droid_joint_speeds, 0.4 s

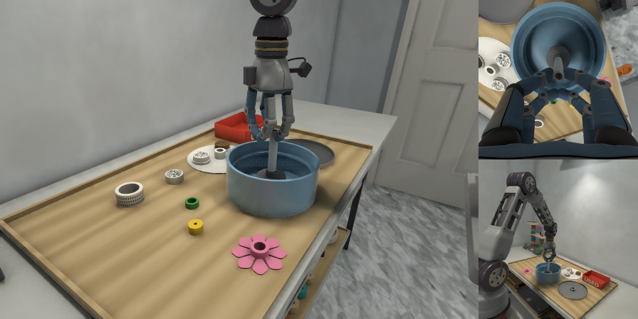R joints -18 22 112 0 46 -132, 768 156 153, 0 0 -100, -87 49 0, 11, tips 19 -13 146, 18 14 146, -18 5 143, -18 -6 143. Torso joints 361. Base. Camera 509 640 362, 50 -75 -44, -83 -56 1

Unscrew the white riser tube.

[-0.02, -0.03, 0.04, 0.01, -0.01, -0.87, 1.00, 0.001, -0.030, 0.014, 0.000, 0.045, 0.020, 0.000, 0.025, 0.012, 0.000, -0.025, 0.012, 0.000, 0.000, 0.000, 0.000]
